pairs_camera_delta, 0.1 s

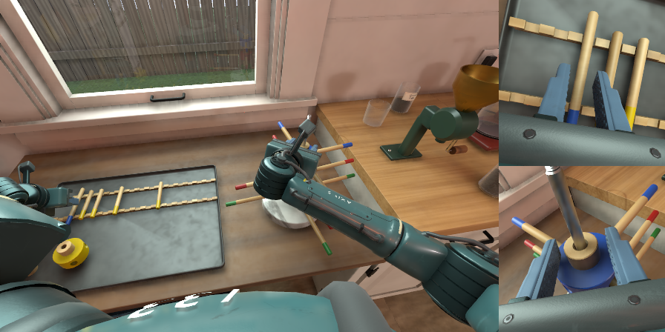R 135 -50 579, 44 -34 83, 88 34 -33, 46. L -546 110 695, -10 23 97, 99 -12 12, 25. Base. Head 21 45. Camera 619, 0 -71 -71

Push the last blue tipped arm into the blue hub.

R: position x=+0 y=-1 z=+0 rotation rx=+0.0 ry=-0.1 rz=-0.1 | L: position x=+2 y=+13 z=+14 rotation rx=+0.0 ry=+0.2 rz=+0.2 | base forward=+0 left=+0 turn_left=+0.0 | head pan=-0.1 tilt=+0.0
